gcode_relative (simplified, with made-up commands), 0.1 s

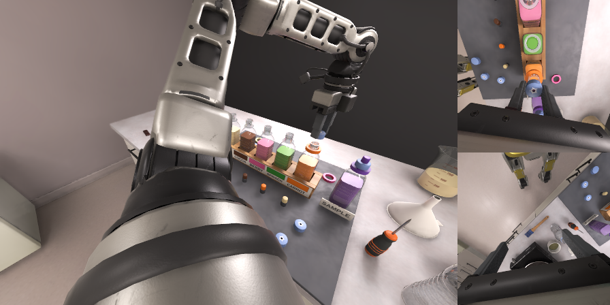R 340 -72 380, 0 0 -100, 0 100 0, 110. L 432 398 234, 0 0 -100, 96 27 0, 31. Base. Head 74 37. Camera 64 84 463, 22 77 -60, 96 -28 0

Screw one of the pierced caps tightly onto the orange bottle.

T2 G91 G1 X0.0 Y0.0 Z-2.5 A0.0 B0.0 C0.0 S21.5
